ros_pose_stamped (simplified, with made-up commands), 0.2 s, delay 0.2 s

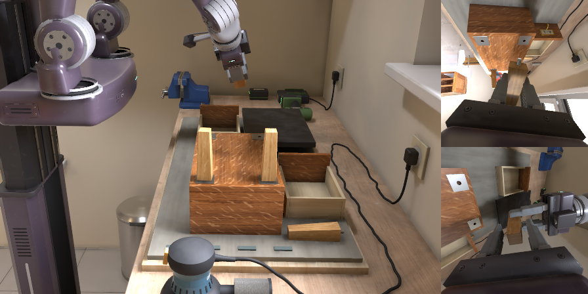R 423 -11 334, 17 72 -68, -18 70 69, 50. L 432 26 304, 18 -72 -68, 97 0 25, 29. Base. Camera 391 -1136 589, 0 92 -39, 100 1 1
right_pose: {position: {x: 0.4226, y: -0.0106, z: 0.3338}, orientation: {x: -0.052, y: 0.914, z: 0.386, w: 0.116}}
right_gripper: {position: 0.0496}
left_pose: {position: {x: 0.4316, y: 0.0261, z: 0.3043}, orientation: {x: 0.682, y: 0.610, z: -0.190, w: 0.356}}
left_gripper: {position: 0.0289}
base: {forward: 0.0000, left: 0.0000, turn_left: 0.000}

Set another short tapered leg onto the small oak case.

right_pose: {position: {x: 0.4225, y: -0.0103, z: 0.3342}, orientation: {x: -0.052, y: 0.913, z: 0.387, w: 0.118}}
right_gripper: {position: 0.0002}
left_pose: {position: {x: 0.4316, y: 0.0260, z: 0.3044}, orientation: {x: 0.682, y: 0.610, z: -0.190, w: 0.355}}
left_gripper: {position: 0.0003}
base: {forward: -0.0001, left: 0.0001, turn_left: 0.000}
